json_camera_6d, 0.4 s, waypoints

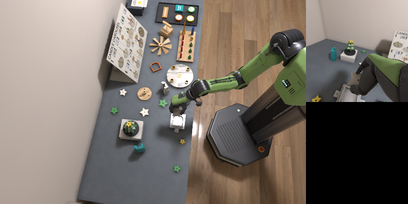R 132 58 1286, -4 70 71, -98 -17 11, 23, tips 15 20 124, 15 70 126, 6 45 63, -10 43 56. Base. Camera 2164, -4 -37 -93
{"arm": {"position": [0.132, 0.058, 1.286], "rotation": [-0.199, 0.691, -0.695, -0.979, -0.169, 0.112], "gripper": 0.023, "thumb": [0.015, 0.020, 0.124], "index": [0.015, 0.070, 0.126], "middle": [0.006, 0.045, 0.063], "ring": [-0.010, 0.043, 0.056]}, "base": [0.000, 0.000, 0.000]}

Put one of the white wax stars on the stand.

{"arm": {"position": [0.132, 0.058, 1.286], "rotation": [-0.198, 0.691, -0.695, -0.979, -0.168, 0.112], "gripper": 0.007, "thumb": [0.016, 0.027, 0.123], "index": [0.016, 0.063, 0.124], "middle": [0.006, 0.045, 0.063], "ring": [-0.010, 0.043, 0.057]}, "base": [0.000, 0.000, -0.149]}
